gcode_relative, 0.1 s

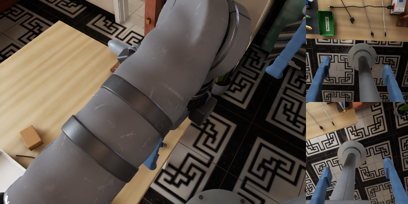R 327 -94 375, 0 0 -100, 17 -99 0, 124. L 350 223 337, 0 0 -100, 17 -99 0, 124. Camera 236 388 757, 39 -36 -85, -63 -77 4

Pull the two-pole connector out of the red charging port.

T1 G91 G1 X0.1 Y0.1 Z0.0
T2 G91 G1 X0.0 Y0.0 Z0.0 A0.0 B0.0 C0.0 S84.0
